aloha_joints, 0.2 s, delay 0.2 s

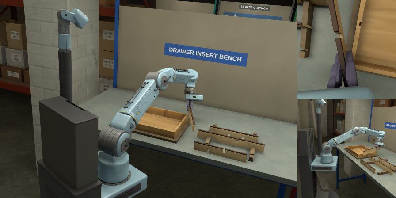R joints -16 56 -18 49 -51 127 -85, 655 42 981, -39 -37 -84, -68 73 0, 7. Torso joints 476. Base. Camera -686 -907 1631, 68 65 -35, 71 -70 6
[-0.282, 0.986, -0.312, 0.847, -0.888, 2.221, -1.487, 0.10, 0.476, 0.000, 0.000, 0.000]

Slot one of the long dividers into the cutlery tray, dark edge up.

[-0.281, 0.898, -0.351, 1.046, -0.689, 2.243, -1.108, 0.00, 0.476, 0.000, 0.000, 0.000]
